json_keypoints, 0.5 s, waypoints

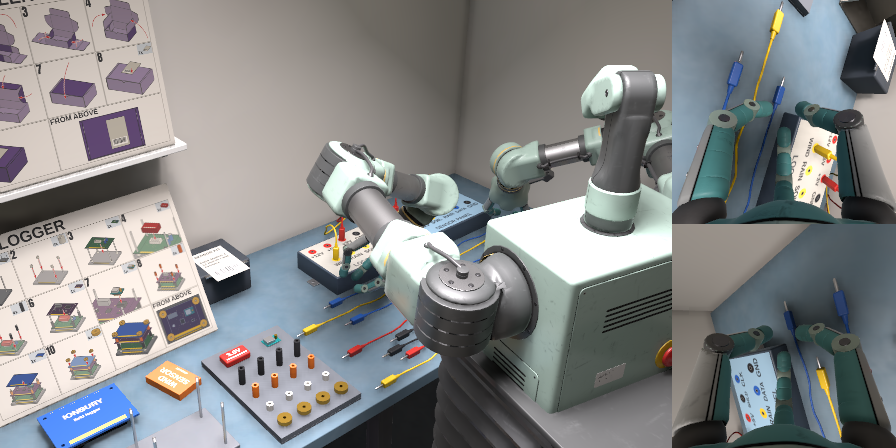R 654 -364 60, 49 -42 -76, -55 52 -65, 31, tips 0 -23 146, 21 12 146, -21 12 147. L 542 102 62, 23 60 -77, 24 73 64, 31, tips 0 24 147, 21 -11 147, -20 -12 147. Base. Camera -603 701 910, 78 -38 -49, -44 -90 0
{"right": {"points": [594.9, -314.0, 151.9, 668.4, -377.7, 77.0, 639.8, -350.8, 43.7], "thumb": [0.0, -23.4, 146.3], "index": [20.7, 11.6, 146.4], "middle": [-20.8, 12.0, 146.5]}, "left": {"points": [514.5, 29.6, 153.7, 548.7, 120.1, 78.3, 536.1, 83.0, 45.4], "thumb": [0.0, 23.5, 146.6], "index": [20.6, -11.5, 146.8], "middle": [-20.4, -11.8, 146.8]}, "base": [0.0, 0.0, 0.000]}

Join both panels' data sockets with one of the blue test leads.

{"right": {"points": [617.8, -334.1, 128.1, 693.0, -398.4, 55.5, 663.9, -373.2, 21.3], "thumb": [0.0, -23.5, 146.3], "index": [20.5, 11.3, 146.3], "middle": [-19.9, 11.5, 146.7]}, "left": {"points": [522.7, 59.2, 125.9, 558.5, 151.6, 53.5, 545.1, 115.8, 19.3], "thumb": [0.0, 23.3, 146.7], "index": [20.8, -11.7, 146.9], "middle": [-20.4, -11.9, 146.8]}}
